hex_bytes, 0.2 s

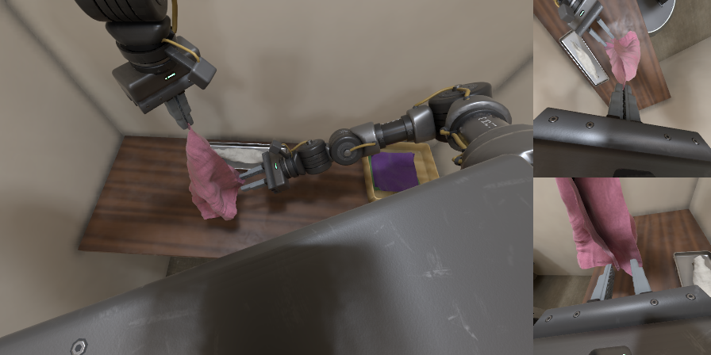R -62 600 295, -90 41 -15, -17 -1 99, 28. L -148 324 285, 0 100 0, -71 0 -71, 2. Base. Camera 792, 0 89 46, 100 0 0

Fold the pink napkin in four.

80380681B800800800BEE800800800800800800F98800800800
